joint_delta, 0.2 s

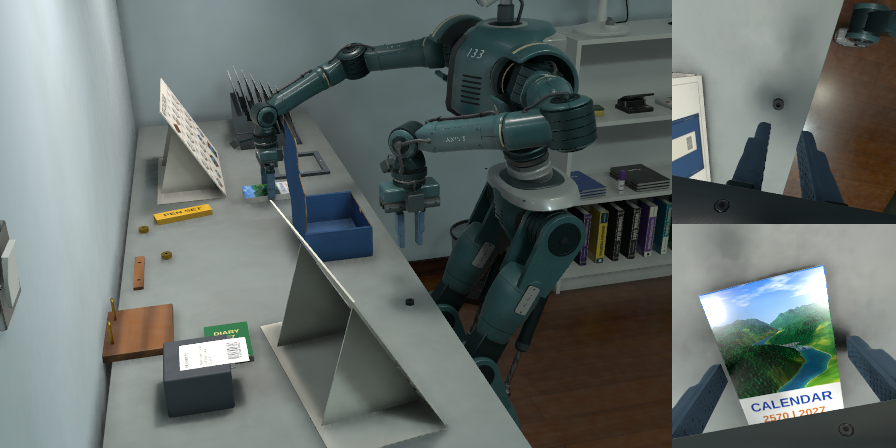R joints 80 41 -105 58 96 -66 14, 567 -355 24, 2 2 -100, 3 -100 -2, 110. L joints 109 77 -120 122 88 -78 -45, 355 336 140, -1 0 -100, -100 -1 1, 26. Torso joints 419. Base. Camera 750 1673 786, -17 -90 -40, -98 20 -4

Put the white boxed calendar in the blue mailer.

R492496499496495510502473 B500500500
